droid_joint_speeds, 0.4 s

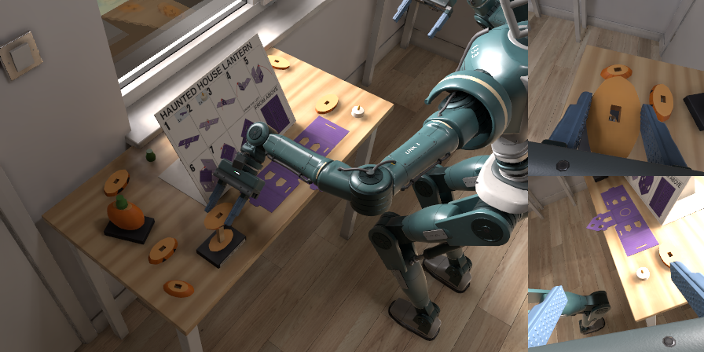R joints 51 41 -24 130 -79 84 -8, 345 -70 281, 5 80 -60, 99 -10 -5, 110. L joints 55 85 -64 90 -146 92 102, 372 702 137, -7 81 -58, 100 7 -2, 50. Torso joints 311. Base. Camera -186 1181 1139, 43 -49 -76, -75 -66 1

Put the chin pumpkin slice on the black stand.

[0.00, 0.00, 0.00, 0.00, 0.00, 0.00, 0.00, 0.00, -0.09, -0.05, -0.05, -0.07, -0.03, -0.11, 0.11, 0.59, 0.000, 0.000, 0.000, 0.000]
